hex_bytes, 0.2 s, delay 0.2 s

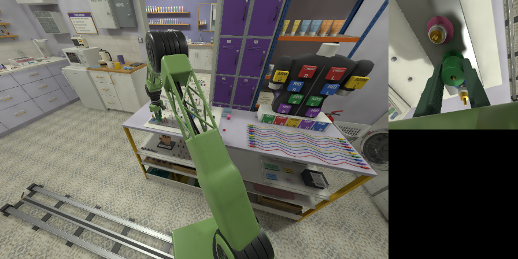R -281 600 854, 0 100 0, -38 0 -93, 30. Base. Head -16 40. Camera 1495, 0 64 77, 100 0 0

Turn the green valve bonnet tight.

8008008008008008089C9800800800800800
